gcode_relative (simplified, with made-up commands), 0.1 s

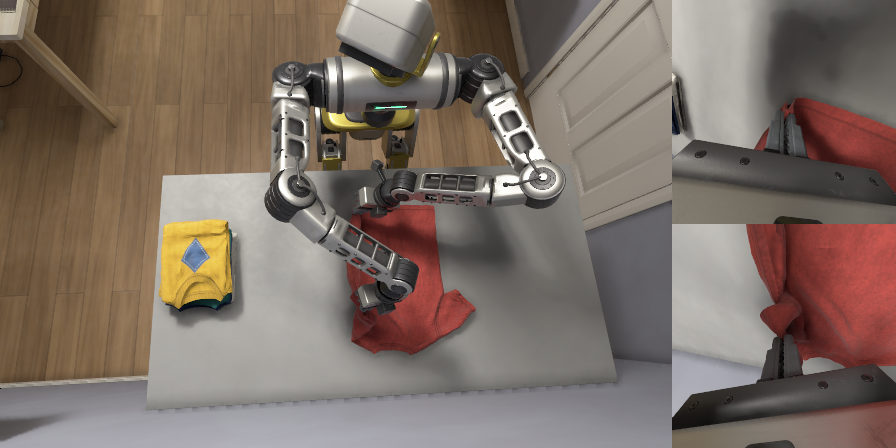R 551 -74 899, 23 -28 -93, -13 94 -31, 3. L 280 -66 856, -1 -45 -89, 2 89 -45, 4. Base. Camera 594 -195 1902, -26 6 -96, 8 100 4

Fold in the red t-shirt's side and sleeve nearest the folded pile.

T1 G91 G1 X0.2 Y4.5 Z-1.9 A-1.3 B0.2 C1.2 S0.8
T2 G91 G1 X0.4 Y2.3 Z-1.1 A-1.5 B0.0 C0.0 S2.0
